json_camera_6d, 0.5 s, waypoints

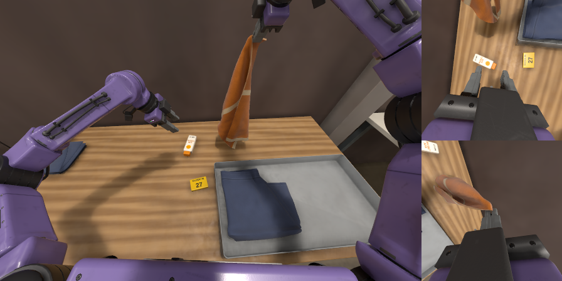R 145 -322 434, -5 2 100, -5 -100 1, 3. L -143 -66 555, 41 38 83, 7 90 -44, 44. Base. Camera 643, 0 -66 -75
{"right": {"position": [0.145, -0.322, 0.434], "rotation": [-0.998, 0.046, -0.049, -0.047, -0.999, 0.015], "gripper": 0.003}, "left": {"position": [-0.143, -0.066, 0.555], "rotation": [0.911, -0.234, -0.339, 0.067, 0.896, -0.439], "gripper": 0.044}, "base": [0.000, 0.000, 0.000]}

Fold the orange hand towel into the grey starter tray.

{"right": {"position": [0.145, -0.356, 0.395], "rotation": [-0.998, 0.047, -0.049, -0.047, -0.999, 0.012], "gripper": 0.000}, "left": {"position": [-0.143, -0.100, 0.516], "rotation": [0.911, -0.234, -0.339, 0.067, 0.896, -0.439], "gripper": 0.044}, "base": [0.000, 0.000, 0.000]}
